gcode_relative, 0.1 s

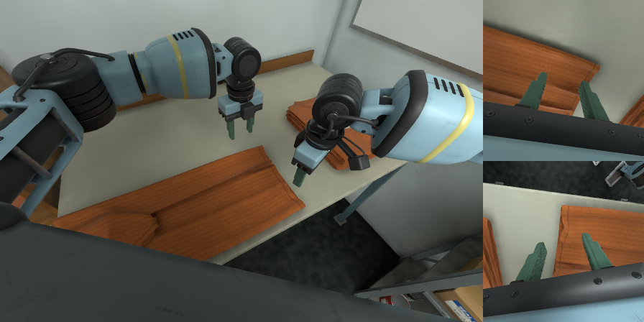R 467 -87 953, 0 0 -100, -85 52 0, 56. L 585 103 953, -1 0 -100, 66 -75 -1, 51. Base. Head 12 52. Camera 166 15 1350, 61 12 -78, 20 -98 0

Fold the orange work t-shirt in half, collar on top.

T1 G91 G1 X-2.6 Y-0.2 Z-7.3 A0.0 B0.0 C-3.0 S49.5
T2 G91 G1 X4.2 Y-8.2 Z-7.0 A0.1 B-0.1 C-0.3 S46.1
